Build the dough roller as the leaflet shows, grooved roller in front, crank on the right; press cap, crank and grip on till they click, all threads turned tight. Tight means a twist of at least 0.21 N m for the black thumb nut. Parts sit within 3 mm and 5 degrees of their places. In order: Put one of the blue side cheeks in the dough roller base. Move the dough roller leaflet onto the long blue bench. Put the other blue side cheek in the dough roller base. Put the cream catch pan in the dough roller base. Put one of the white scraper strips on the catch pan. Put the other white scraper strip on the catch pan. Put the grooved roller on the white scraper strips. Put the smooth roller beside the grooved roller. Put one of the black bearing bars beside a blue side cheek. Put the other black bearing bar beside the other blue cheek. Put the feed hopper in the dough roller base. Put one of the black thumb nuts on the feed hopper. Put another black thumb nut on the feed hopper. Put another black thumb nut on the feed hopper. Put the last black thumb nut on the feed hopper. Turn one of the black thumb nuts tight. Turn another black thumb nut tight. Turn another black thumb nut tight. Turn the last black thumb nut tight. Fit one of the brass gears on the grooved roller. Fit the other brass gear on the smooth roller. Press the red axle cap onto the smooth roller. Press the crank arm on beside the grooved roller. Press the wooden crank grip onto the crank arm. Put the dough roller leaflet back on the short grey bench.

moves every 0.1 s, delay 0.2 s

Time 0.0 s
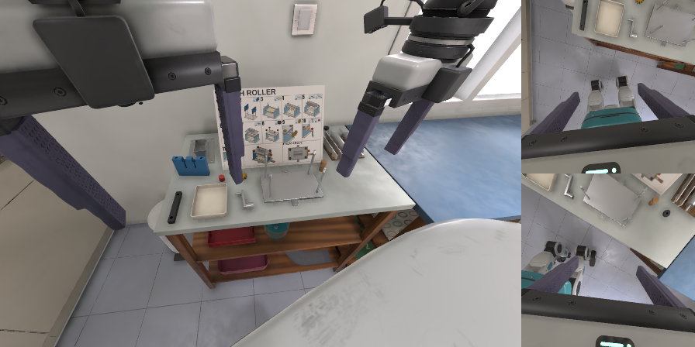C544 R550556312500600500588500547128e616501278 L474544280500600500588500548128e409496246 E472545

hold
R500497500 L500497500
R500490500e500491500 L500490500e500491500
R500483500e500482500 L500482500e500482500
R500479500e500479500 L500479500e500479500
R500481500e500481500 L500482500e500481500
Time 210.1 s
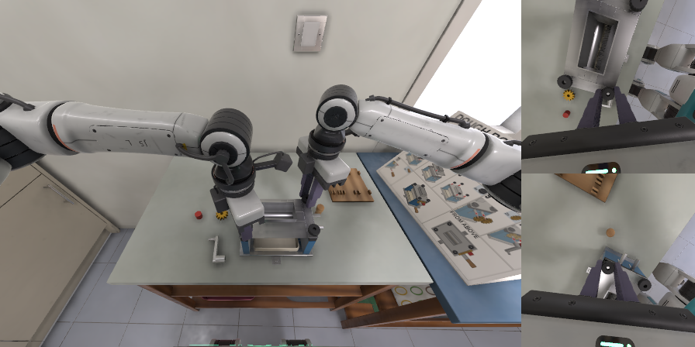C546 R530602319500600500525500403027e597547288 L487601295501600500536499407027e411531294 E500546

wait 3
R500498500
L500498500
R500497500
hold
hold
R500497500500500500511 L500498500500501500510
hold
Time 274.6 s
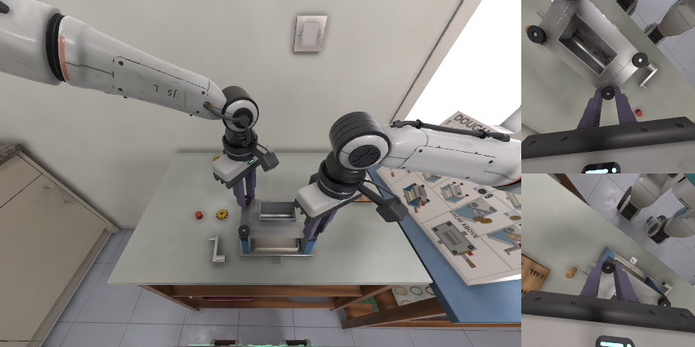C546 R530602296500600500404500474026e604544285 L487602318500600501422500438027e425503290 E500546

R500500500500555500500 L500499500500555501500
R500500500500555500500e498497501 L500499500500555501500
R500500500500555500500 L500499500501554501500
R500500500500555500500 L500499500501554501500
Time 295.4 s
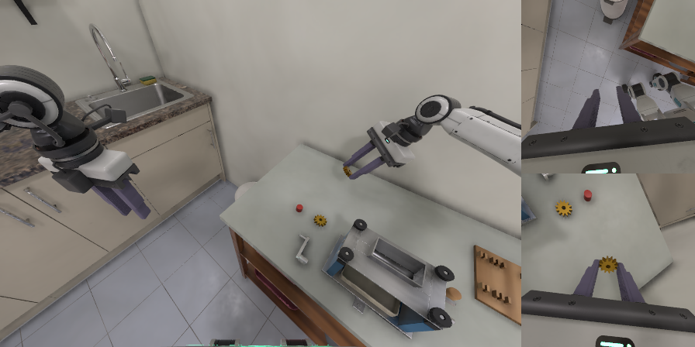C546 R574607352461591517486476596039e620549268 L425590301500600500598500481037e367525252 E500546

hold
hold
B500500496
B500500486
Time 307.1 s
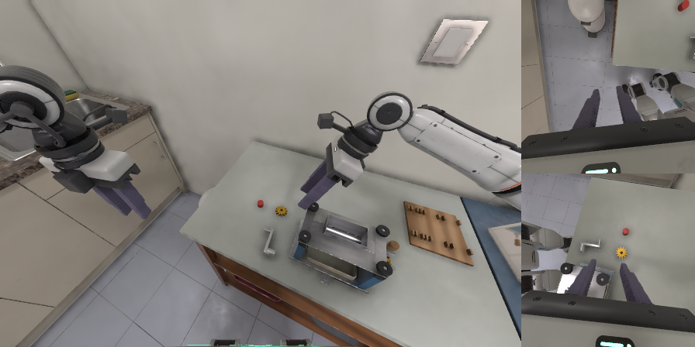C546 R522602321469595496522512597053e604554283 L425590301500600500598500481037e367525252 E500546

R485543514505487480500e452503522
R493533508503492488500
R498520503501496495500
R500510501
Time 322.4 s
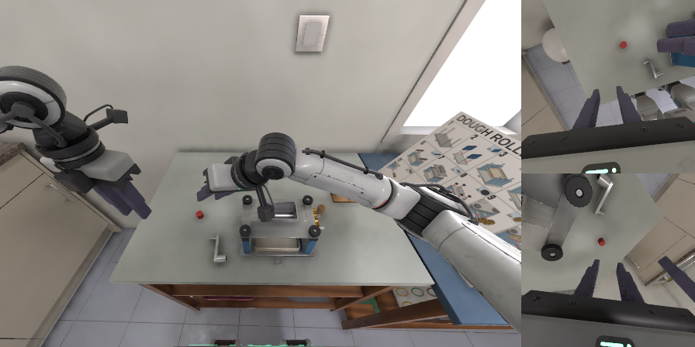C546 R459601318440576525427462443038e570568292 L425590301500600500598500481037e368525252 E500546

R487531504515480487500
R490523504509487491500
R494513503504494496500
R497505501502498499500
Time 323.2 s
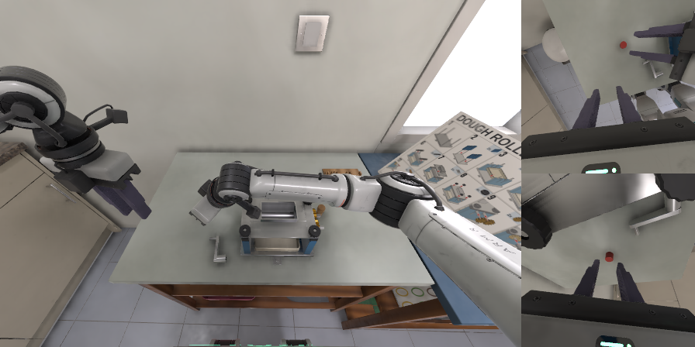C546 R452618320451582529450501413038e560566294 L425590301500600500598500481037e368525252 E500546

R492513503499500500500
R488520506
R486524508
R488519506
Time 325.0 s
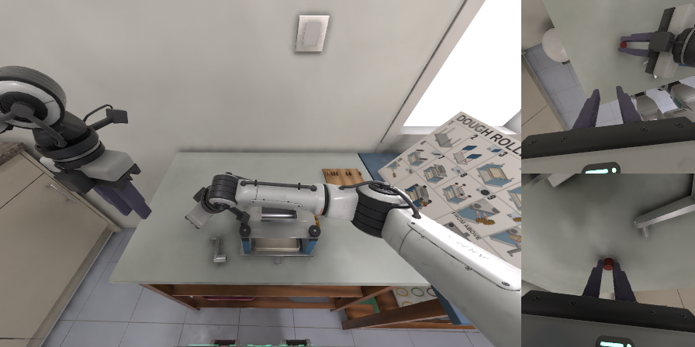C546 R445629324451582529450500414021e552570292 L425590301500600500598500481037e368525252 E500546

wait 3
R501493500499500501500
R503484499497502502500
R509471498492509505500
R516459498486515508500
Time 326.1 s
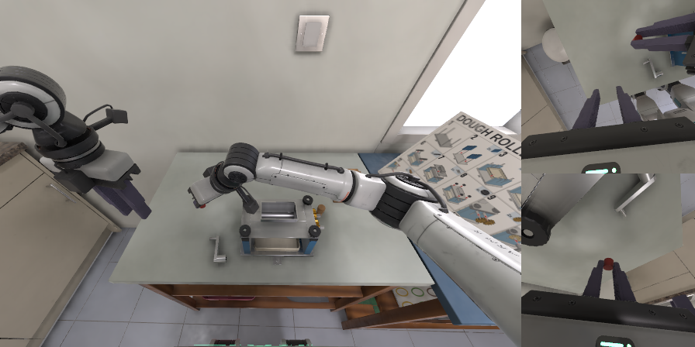C546 R455605322444580520429465439021e565567293 L425590301500600500598500481037e368525252 E500546

R541459495471525511500
R546466494470524510500
R551473493469524509500
R554480493468523508500
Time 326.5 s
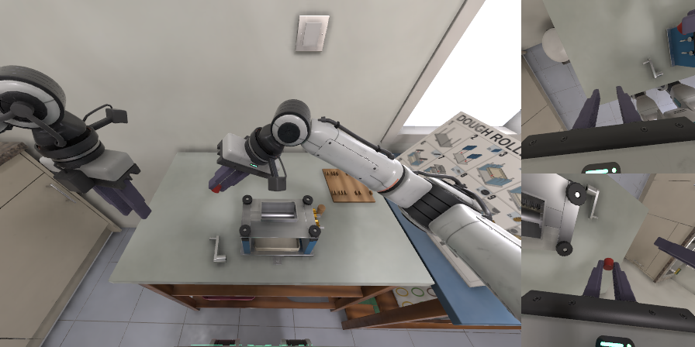C546 R473586320435575509424436490021e581567290 L425590301500600500598500481037e368525252 E500546

R556487493468522507500
R558493493467522506500
R559499493467522505500
R559505493466521504500
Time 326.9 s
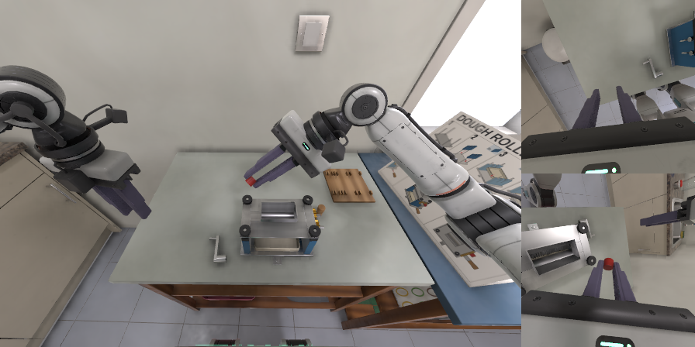C546 R498579317428570498438437547021e599569280 L425590301500600500598500481037e367525252 E500546

R558511493465520503500
R556517494465519502500
R553523494465519501500
R550530494464518500500
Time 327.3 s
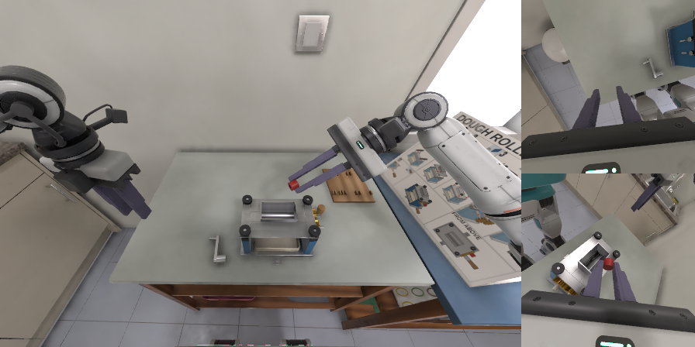C546 R523583315423562487463471588021e614569265 L425590301500600500598500481037e367525252 E500546

R545537494464517498500e512498482
R538542495465516497500e506500489
R528542496469513497500
R518538496474510497500
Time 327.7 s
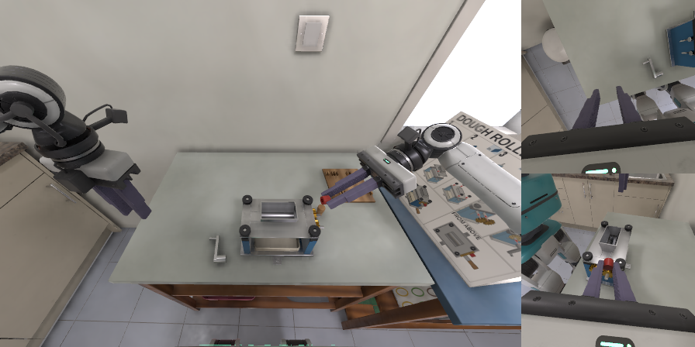C546 R543599312419553477489524596021e620569256 L425590301500600500598500481037e367525252 E500546

R506526498484506497500
R499514499493503498500
R498505499
R499501500
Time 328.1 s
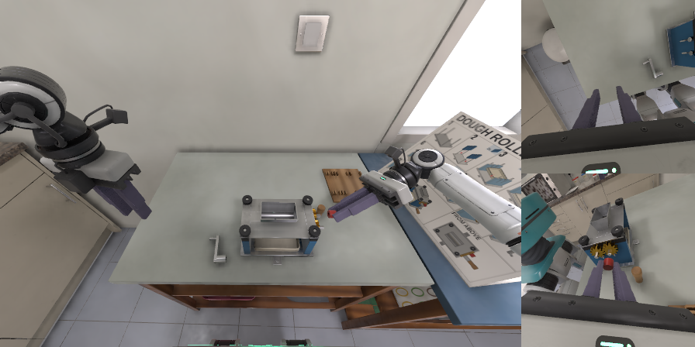C546 R548611311417549472500550587021e618573257 L425590301500600500598500481037e368525252 E500546

hold
hold
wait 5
R497499500
R493500500
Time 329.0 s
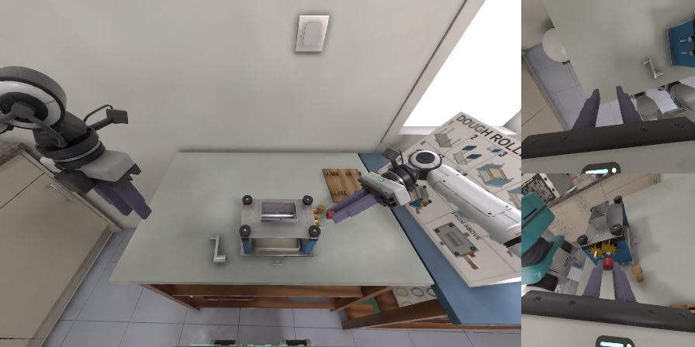C546 R547611311418549472500550587021e618573257 L425590301500600500598500481037e368525252 E500546

R490500499
R487500498499499499500
R488500499
R490500500500500500500
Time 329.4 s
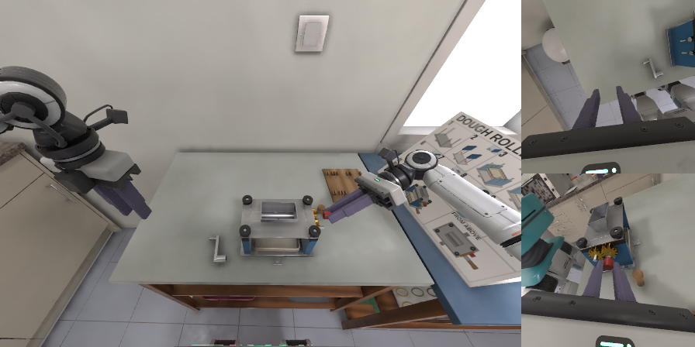C546 R543611311418549471500550586021e617574257 L425590301500600500598500481037e367525252 E500546

R493500500
R496500500
hold
hold
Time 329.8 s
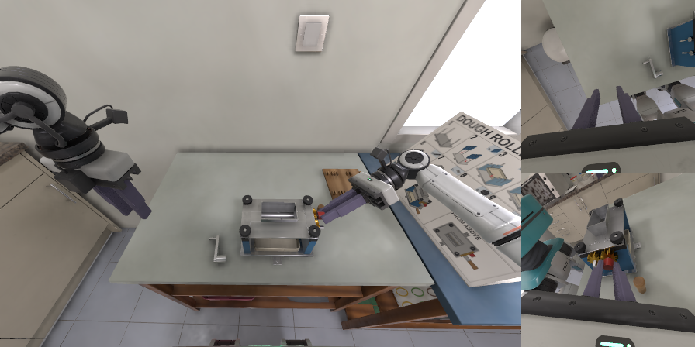C546 R540611311418549471500550586021e616574258 L425590301500600500598500481037e368525252 E500546

hold
R499500500
R497500500
R495500500
R493500500
R491500500
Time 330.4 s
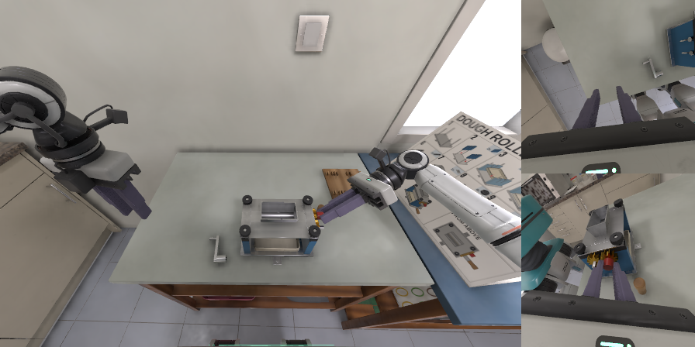C546 R539611311418549471500550586021e616575258 L425590301500600500598500481037e368525252 E500546

R487500500
R484500500
R481500500 L498501500
R479500500
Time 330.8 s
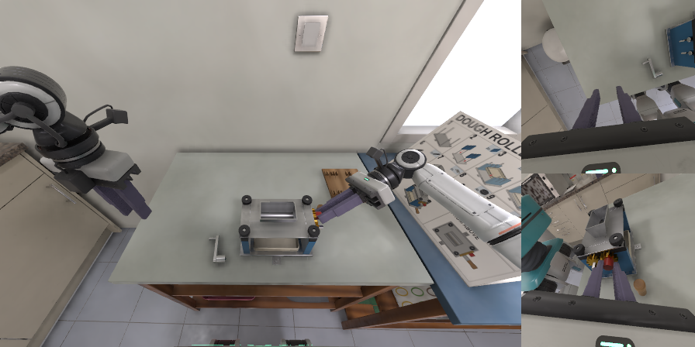C546 R538611311419550471500550586021e614575259 L425590301500600500598500481037e367525252 E500546

R478500500 L497501500
hold
hold
hold
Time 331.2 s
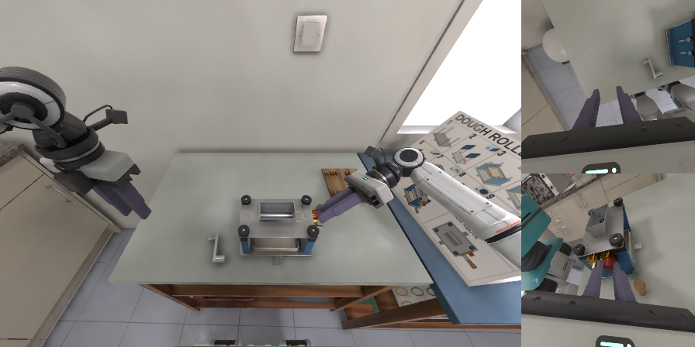C546 R537611311420551470500551586021e614575260 L424590301500600500598500481037e366525252 E500546

R480500500
R482500500
R487500500 L498501501
R492500500 L499501501
R496500500
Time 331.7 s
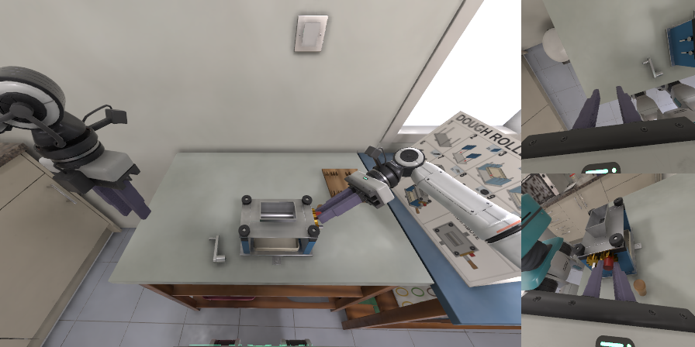C546 R538611311419551470500551586021e614575259 L425590301500600500598500481037e367525252 E500546

R500500500e503498497
R502500500
R504500500
R505500500
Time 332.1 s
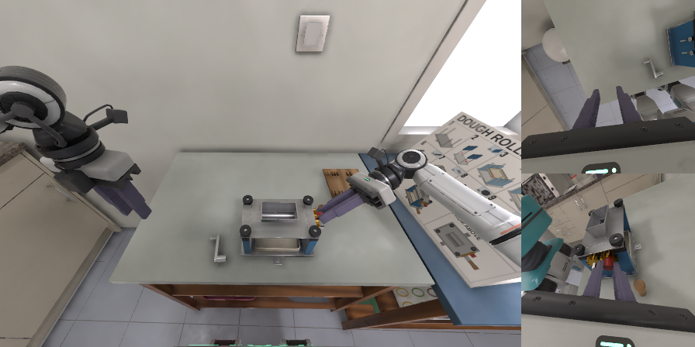C546 R539611311418550471500550587021e616574258 L425590301500600500598500481037e368525252 E500546

hold
hold
R501500500
R500500500
R499500500
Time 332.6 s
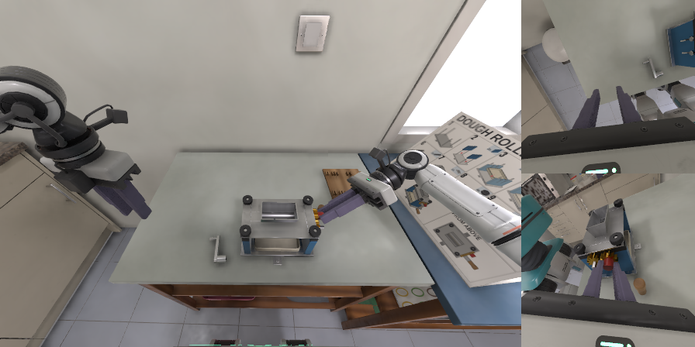C546 R539611311418550471500550586021e616574258 L425590301500600500598500481037e368525252 E500546

R498500500
hold
R498500500
hold
hold
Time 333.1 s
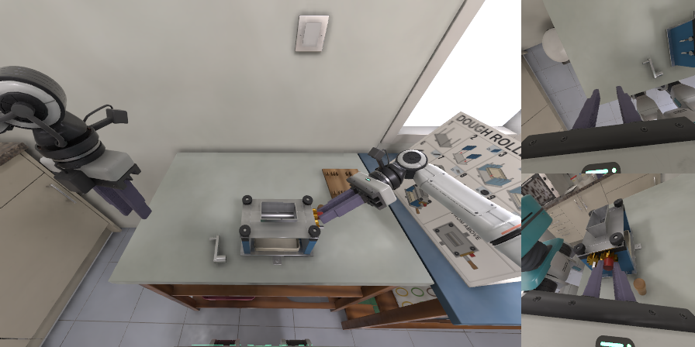C546 R539611311418550471500550586021e616574258 L425590301500600500598500481037e367525252 E500546

R499500500500500500510
R499500500500500500509
hold
hold
R501499500
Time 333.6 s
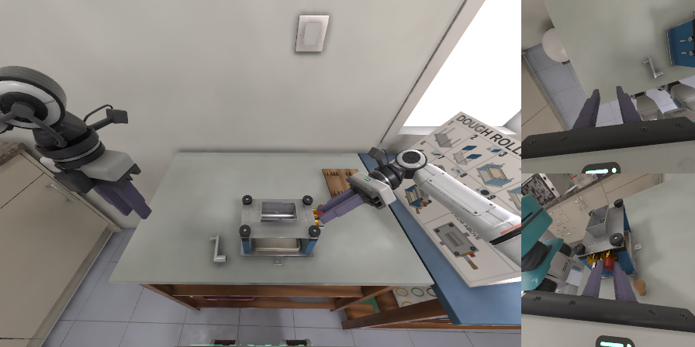C546 R539611311418550471499550587031e616574259 L425590301500600500598500481037e368525252 E500546

R507496502
R513492504
R515491505
R515492505
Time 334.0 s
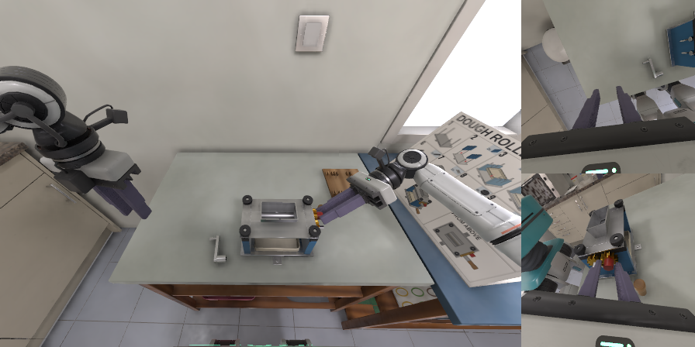C546 R541610311418550471499550586030e616573259 L425590301500600500598500481037e368525252 E500546

R509495504
hold
hold
hold
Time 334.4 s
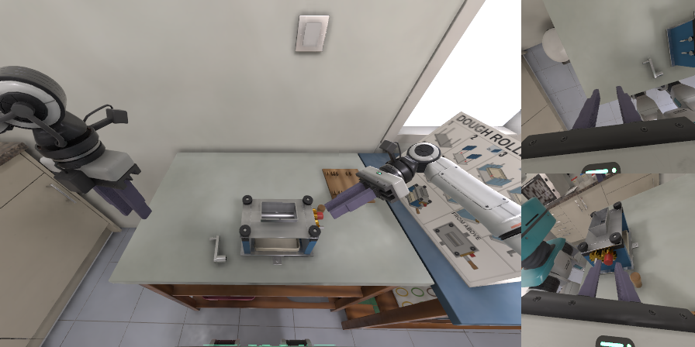C546 R545607313418550471500550586030e617572259 L425590301500600500598500481037e368525252 E500546

R502495501502500500500
R504488501505499499492
R502477501512496498500
R497468500519493496500
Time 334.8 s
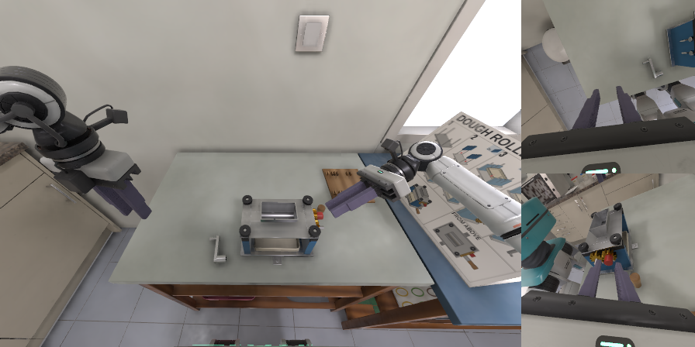C546 R546604313419551472499547588030e618571259 L425590301500600500598500481037e367525252 E500546

R483468496524490494500
R468474491527487494500
R457483487527485493500e497494510
R451492485526485492500
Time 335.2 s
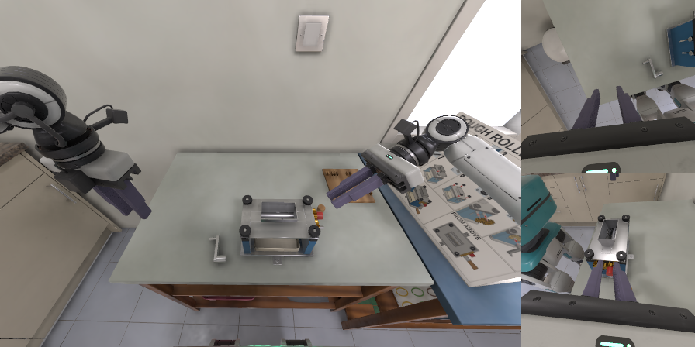C546 R539591311427566481487514598022e620566259 L425590301500600500598500481037e368525252 E500546

R449497484525484491500
R448499484524483490500
R448501485524482490500
R449502485523481489500
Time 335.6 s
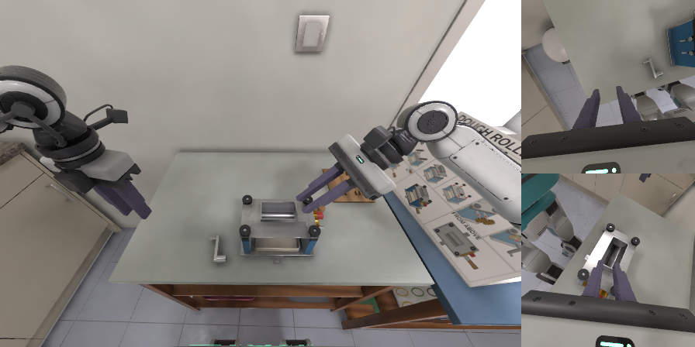C546 R516589304441581494462479590022e612566270 L425590301500600500598500481037e368525252 E500546

R449502484521480487500
R449502485519480486500
R449504485518479485500
R450506484518478485500
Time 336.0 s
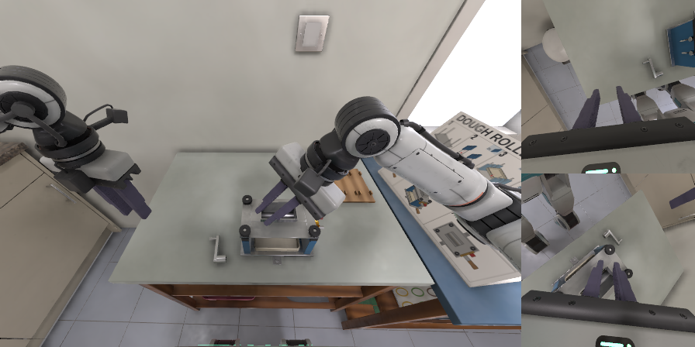C546 R493590297458591507432464564022e589562289 L425590301500600500598500481037e368525252 E500546

R452510484516478484500
R455517486514478483500
R464528489513478482500
R476538493512478482500
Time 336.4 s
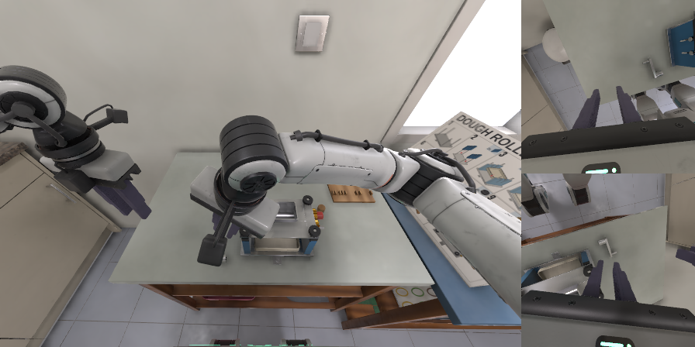C546 R472595291478596519408473527022e556553298 L425590301500600500598500481037e368525252 E500546

R488544499509481484500
R497543503506485487500
R500532503503490492500
R500518502501495497500
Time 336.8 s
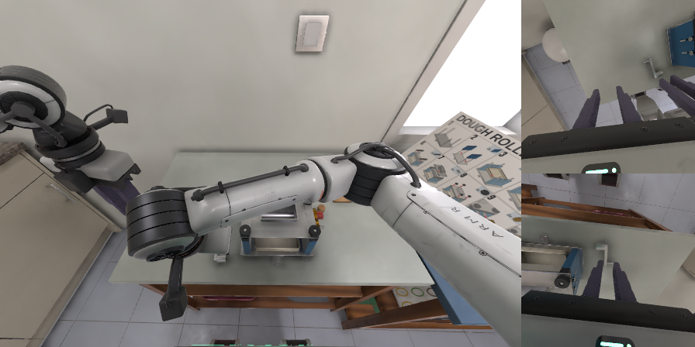C546 R466613290496595530400497497022e539552296 L425590301500600500598500481037e368525252 E500546

R500508501
R501503501500500500500
hold
hold
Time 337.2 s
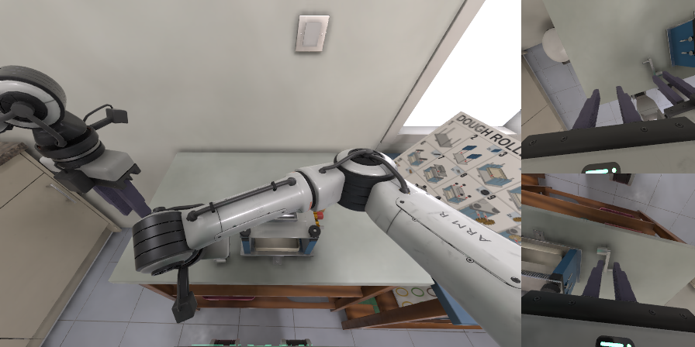C546 R466618291498595531400500492022e538553295 L425590301500600500598500481037e368525252 E500546

R500506502
R500513504
R500521507
R500525508500501500500
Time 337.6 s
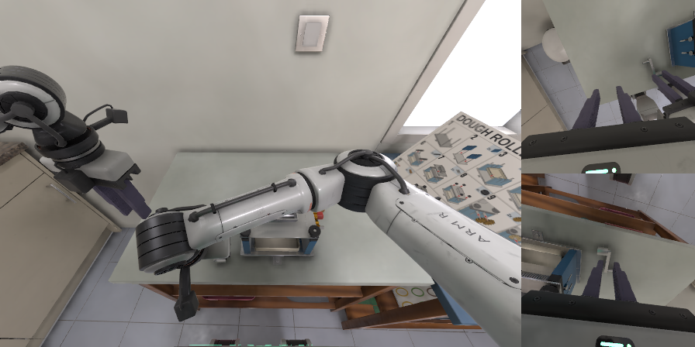C546 R466621292498595531400500492022e538554295 L425590301500600500598500481037e368525252 E500546

R500519507
R500511504
R500505502
R500502500
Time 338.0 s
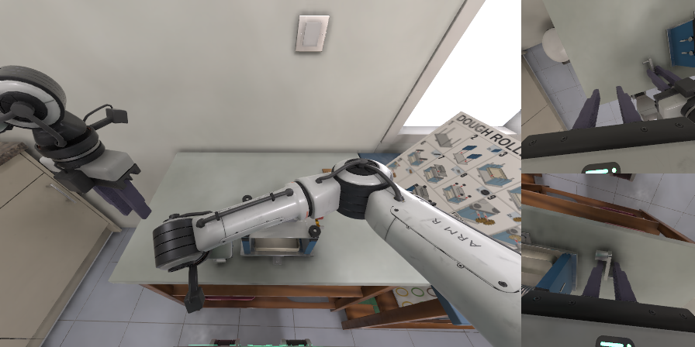C546 R466629294498595531400500493022e539558294 L425590301500600500598500481037e368525252 E500546

hold
hold
R500500500500500500478
hold
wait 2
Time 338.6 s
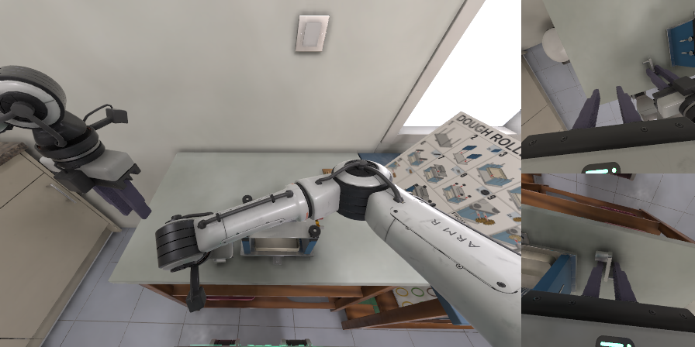C546 R466630294498595531400500493022e539558294 L425590301500600500598500481037e368525252 E500546

hold
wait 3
R500493499499501500500
R501484498499505501500
R502472495498514504500
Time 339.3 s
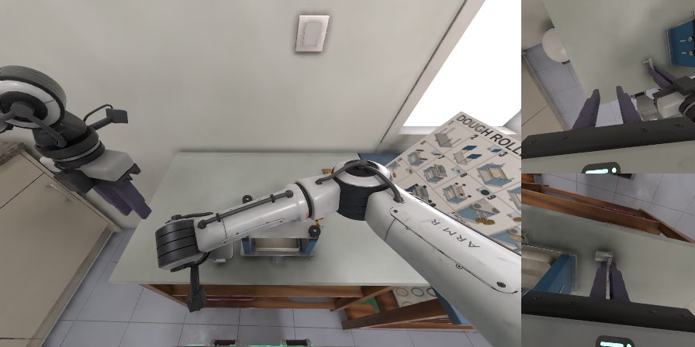C546 R466630294498595531400500493007e539558294 L425590301500600500598500481037e368525252 E500546

R504463490495524507500
R508463481493534508500e502486504
R511468472493540508500e500472506
R512478464493540507500e499471505
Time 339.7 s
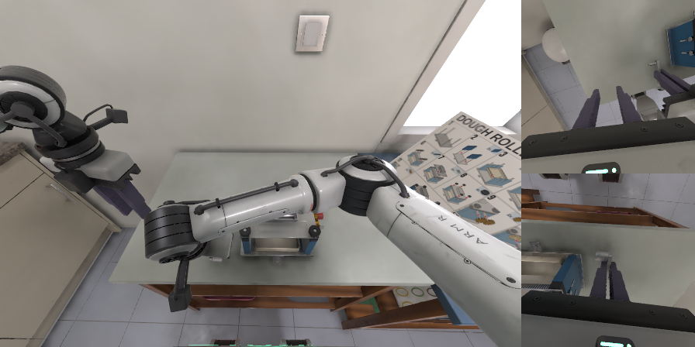C546 R467616291498597526403492521007e540554296 L425590301500600500598500481037e368525252 E500546

R513488461493537506500e500480503
R511495470495528503500e500487502
R508498481496517501500e498494500
R503499490498508500500
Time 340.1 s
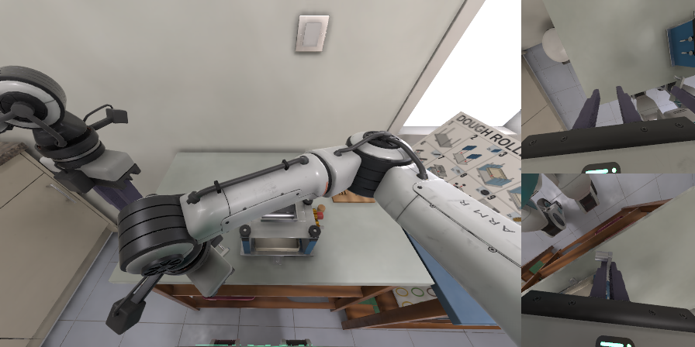C546 R473608276500598517431487572007e540544297 L425590301500600500598500481037e368525252 E500546

R501500497
hold
hold
hold
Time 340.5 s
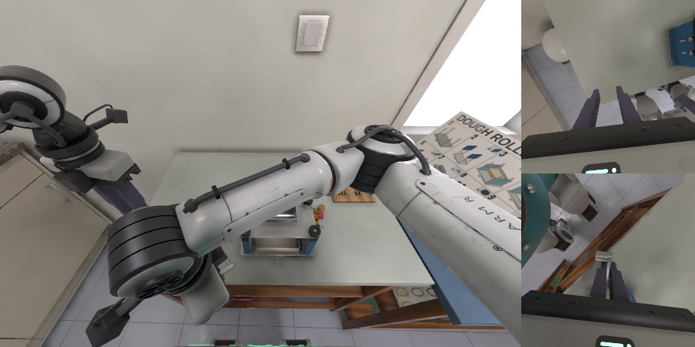C546 R474607272502599515440489579007e540544297 L425590301500600500598500481037e368525252 E500546

hold
B500500492
B500500477
B500500462
L501500501 B500500449
B500500440
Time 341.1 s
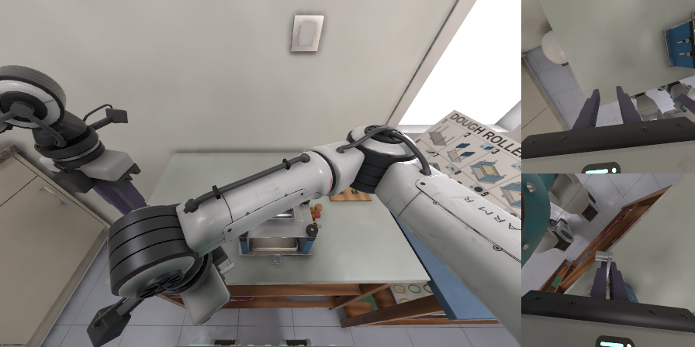C546 R474607272502599515440489579007e541544296 L425590301500600500598500481037e368525255 E500546

L501500500 B500500434
R501500500500501501500 L501500500 B500500432
B500500435
R500500500500500500500 B500500441
